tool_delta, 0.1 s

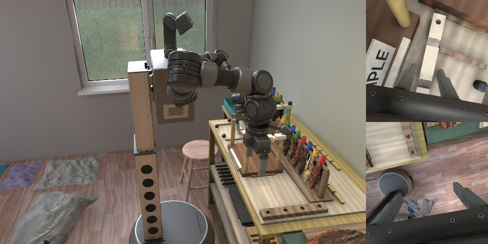R 232 596 836, 0 100 0, 14 0 -99, 110. L 350 901 1598, 11 93 -36, -96 0 -28, 46. Camera 931, -1 46 89, 100 3 0

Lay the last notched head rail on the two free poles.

R500500500 L500500500500500500460
